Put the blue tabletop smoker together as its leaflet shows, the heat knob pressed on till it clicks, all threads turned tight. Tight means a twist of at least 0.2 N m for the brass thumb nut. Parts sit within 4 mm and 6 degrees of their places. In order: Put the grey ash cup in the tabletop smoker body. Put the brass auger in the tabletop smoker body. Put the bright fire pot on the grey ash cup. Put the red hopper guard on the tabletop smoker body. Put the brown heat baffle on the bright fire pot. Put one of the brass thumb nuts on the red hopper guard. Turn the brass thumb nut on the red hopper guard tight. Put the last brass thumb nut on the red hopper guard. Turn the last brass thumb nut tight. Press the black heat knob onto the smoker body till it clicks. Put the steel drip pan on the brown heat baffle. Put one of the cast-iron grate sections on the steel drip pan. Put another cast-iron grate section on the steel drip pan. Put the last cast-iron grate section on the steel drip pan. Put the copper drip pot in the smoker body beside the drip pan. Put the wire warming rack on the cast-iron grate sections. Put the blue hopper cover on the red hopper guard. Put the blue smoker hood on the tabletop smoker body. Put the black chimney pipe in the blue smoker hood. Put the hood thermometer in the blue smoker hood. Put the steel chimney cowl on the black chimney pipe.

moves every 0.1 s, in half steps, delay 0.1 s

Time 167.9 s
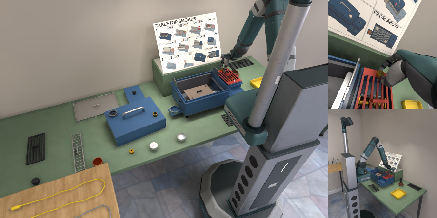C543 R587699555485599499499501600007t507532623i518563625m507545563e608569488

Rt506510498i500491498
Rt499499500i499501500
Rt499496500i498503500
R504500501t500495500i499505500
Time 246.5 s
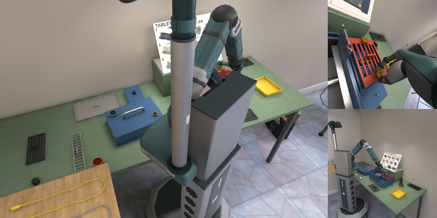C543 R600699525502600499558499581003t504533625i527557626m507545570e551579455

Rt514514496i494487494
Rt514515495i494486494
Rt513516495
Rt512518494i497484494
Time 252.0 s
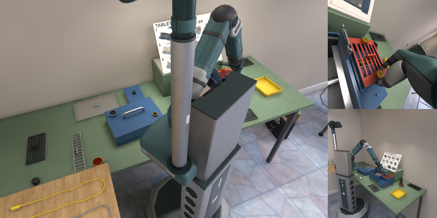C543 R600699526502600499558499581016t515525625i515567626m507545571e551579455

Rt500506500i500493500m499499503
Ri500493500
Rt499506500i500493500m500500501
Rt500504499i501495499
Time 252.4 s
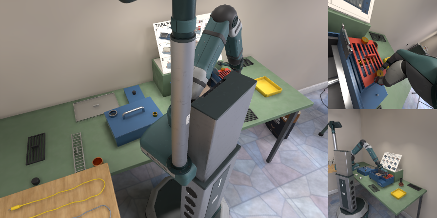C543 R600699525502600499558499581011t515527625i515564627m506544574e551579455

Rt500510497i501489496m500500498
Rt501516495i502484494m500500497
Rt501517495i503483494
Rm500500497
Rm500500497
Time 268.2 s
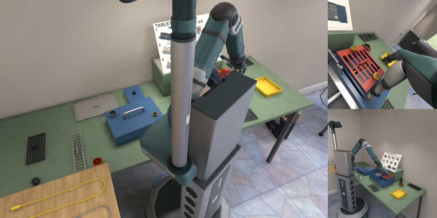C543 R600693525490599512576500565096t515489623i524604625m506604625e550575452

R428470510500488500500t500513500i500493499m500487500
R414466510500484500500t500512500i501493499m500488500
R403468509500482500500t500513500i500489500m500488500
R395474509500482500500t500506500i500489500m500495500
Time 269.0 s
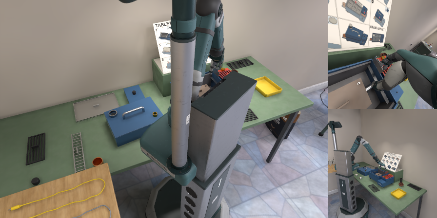C543 R561683527487599509557500582049t516514624i524578626m506578625e530564444

R385492497501476502500t500512499i500493499m500494499
R384492493500476500500t500503500i500498500m500498500
R386494490499476502500t500499500i500502500m500501500
R386494490499476502500
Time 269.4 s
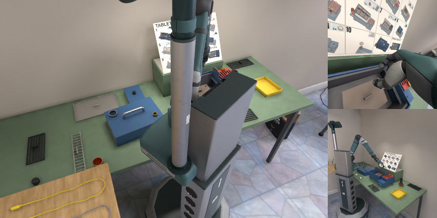C543 R540681526486599507544499590037t516521624i524573625m506574625e524562440

R385492488501474502500
R386492482501474502500
R387492480501474502500
R387494478499474502500
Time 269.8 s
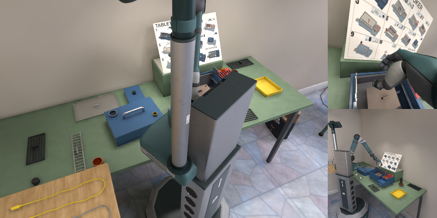C543 R517679522485599505527500596046t515517624i524577625m506578625e517559436

R386496476498472501500
R385500472500472500500
R387502469501472502500
R388506467499472502500
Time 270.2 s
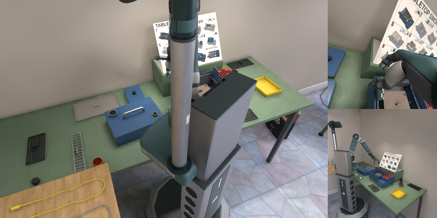C543 R495679517485599501507500600046t515517624i524577625m506578625e512558433

R389512463499472502500
R391518460501472502500
R392520458501472502500
R391520456499472502500
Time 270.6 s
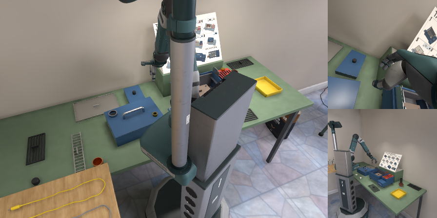C543 R473681509484599498486500599046t515517624i524577625m506578625e507559433

R393518453499472502500
R397518452499472502500
R405518452501474502500
R419514457501478502500
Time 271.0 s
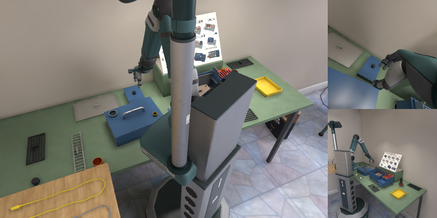C543 R452685499485599495466500594046t515517624i524577625m506578625e499561434

R447508472
R478504487498496501500
hold
hold
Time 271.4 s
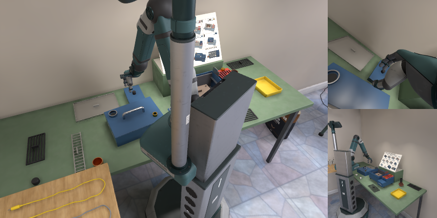C543 R441687494485599493457500590046t515517624i524577625m506578625e494562435

hold
R498500501
R481502490500496500500
R454508473500486500500
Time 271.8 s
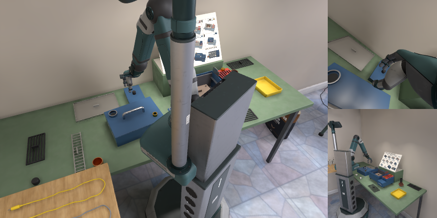C543 R441687493485599493457500590046t515517624i524577625m506578625e494562435

R429514456500480500500
R414518446500476500500
R408520439501474502500
R405518436501474502500
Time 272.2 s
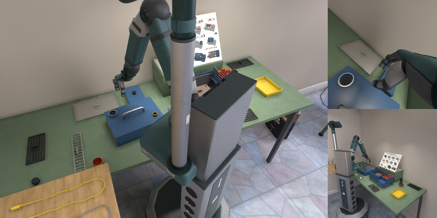C543 R428690485487599491445500583046t515517624i524577625m506578625e488564435

R406518433498476501500
R409518428498476501500
R411518426501476502500
R413518426501476502500
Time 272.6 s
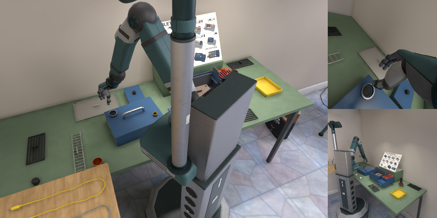C543 R409694472489599488430501572046t515517624i524577625m506578625e477568433

R414520423499478502500
R415520421499478502500
R419518420501478502500
R421516417500480500500
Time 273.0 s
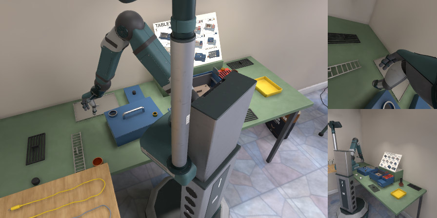C543 R389699454491599486418500557046t515517624i524577625m506578625e464575428

R424518414498480501500
R426518414499480502500
R427518411501480502500
R429518411501482502500
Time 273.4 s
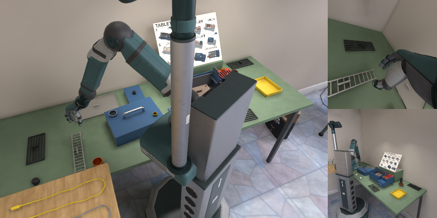C543 R375702438493599485411500546046t515517624i524577625m506578625e457580423

R431518410499482502500
R435518407498482501500
R439518406500482500500
R441518406501482502500
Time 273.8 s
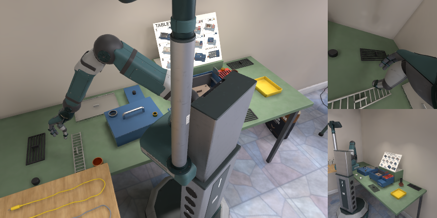C543 R360706419495599484406501533046t515517624i524577625m506578625e449588415

R442518403499484502500
R446518402499484502500
R450520401498484501500
R452522401498484501500
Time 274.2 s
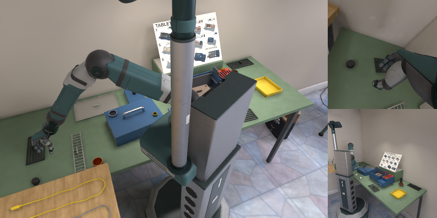C543 R348710399497599483402500520046t515517624i524577625m506578625e442597407

R458528410499486502500
R467540422499488502500
R477546444501492502500
R488546470
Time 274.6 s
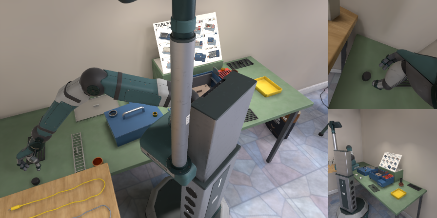C543 R339717380499599483401500510046t515517624i524578625m506578625e437609398

R497536488
R499516498500500500500
R500502500
hold
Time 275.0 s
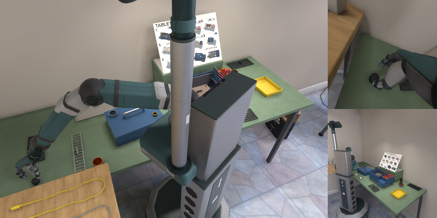C543 R338724376499599483400500508046t515517624i524578625m506578625e434616396

hold
R502512499499500502500
R502526499
R502534499
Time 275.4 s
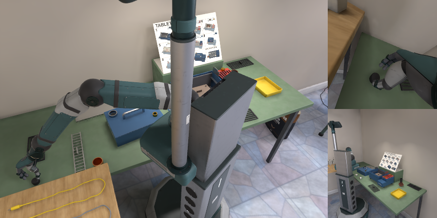C543 R338726376498598483400500508046t515517624i524578625m506578625e434617396

R500530500
R501526502
R501518502
R501512502
